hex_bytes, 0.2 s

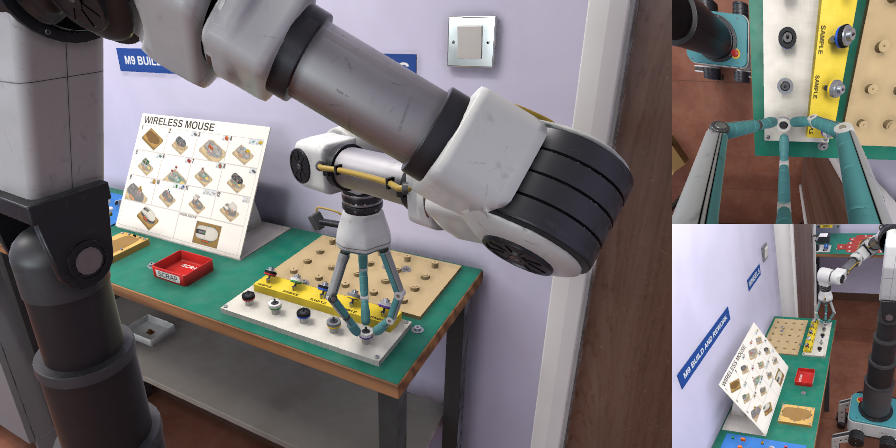R 26 502 733, 0 100 0, 86 0 51, 23, tips 0 -18 199, 15 9 200, -15 9 200. Camera 545, -2 40 92, 100 5 0

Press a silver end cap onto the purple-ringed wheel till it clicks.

7E48F17388058037D4F398008277F37C67E07ED83B7E07ED
